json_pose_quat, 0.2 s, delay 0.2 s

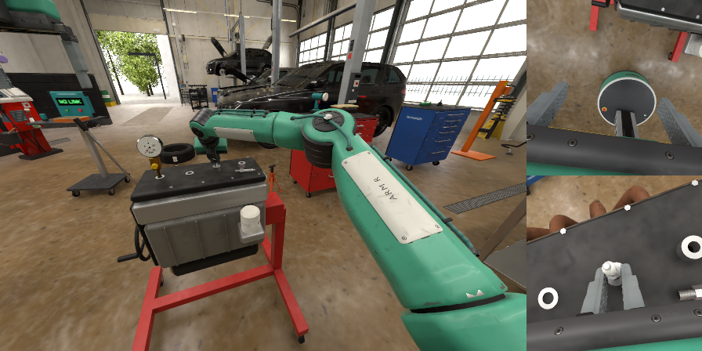R 843 -54 51, 56 -10 -82, -17 -98 0, 17. L 614 236 336, 0 0 -100, 0 -100 0, 110. Camera 142 -28 336, 84 -28 -47, -32 -95 0
{"right": {"position": [0.843, -0.054, 0.051], "rotation": [0.026, 0.951, -0.083, 0.296], "gripper": 0.017}, "left": {"position": [0.614, 0.236, 0.336], "rotation": [0.000, 1.000, 0.000, -0.001], "gripper": 0.110}}

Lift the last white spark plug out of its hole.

{"right": {"position": [0.843, -0.054, 0.050], "rotation": [0.030, 0.950, -0.088, 0.298], "gripper": 0.000}, "left": {"position": [0.614, 0.237, 0.336], "rotation": [-0.001, 1.000, 0.000, -0.001]}}
